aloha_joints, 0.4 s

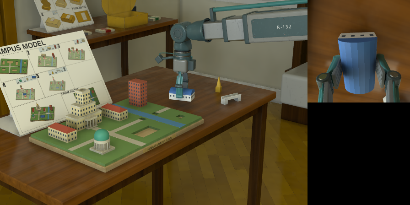R joints -5 80 59 61 0 -80 -14, 620 49 53, 0 0 -100, 33 -94 0, 49. Torso joints 690. Base. Camera -451 1509 646, 60 -73 -33, -77 -64 0
[-0.087, 1.400, 0.059, 0.061, -0.002, -1.398, -0.246, 0.51, 0.690, 0.000, 0.000, 0.000]

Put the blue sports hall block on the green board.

[-0.239, 1.422, 0.053, 0.054, 0.003, -1.423, -0.414, 0.40, 0.690, 0.000, 0.000, 0.000]
